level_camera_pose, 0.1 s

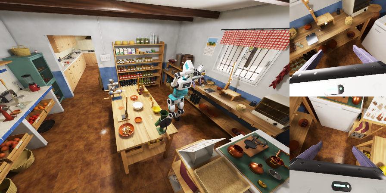R 877 726 1414, 22 86 -46, -90 0 -43, 128. L 1127 744 1661, 71 71 -5, -8 0 -100, 128. Base. Camera 1172, 1 55 83, 100 -1 0
R719682603522586454410500457128 L782686665571571495492500400128 B500500500

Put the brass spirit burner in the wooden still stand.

B560500500
